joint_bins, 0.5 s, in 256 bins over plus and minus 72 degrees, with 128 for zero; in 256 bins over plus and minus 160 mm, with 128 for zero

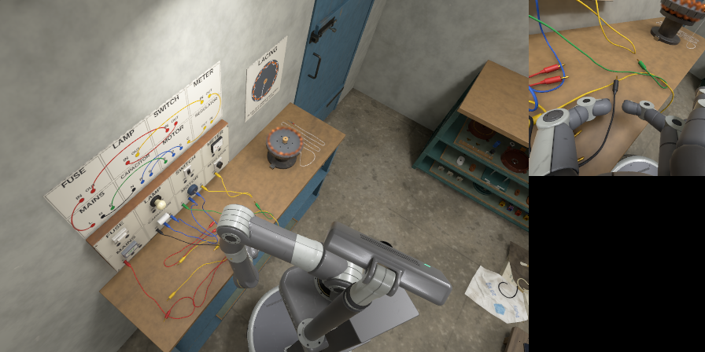R joints -51 66 6 128 91 -81 115, 450 184 863, 80 -29 -52, -24 -96 16, 16, tips 0 -21 157, 30 125 157, 0 18 160, -30 125 157. Torso joints 887. Base. Camera -119 443 2381, 47 -26 -85, -38 -92 7

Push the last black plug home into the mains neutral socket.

135 131 120 132 100 125 135 26 128 128 128 128 128 128 128 128 128 128 128 128 127 128 128 128
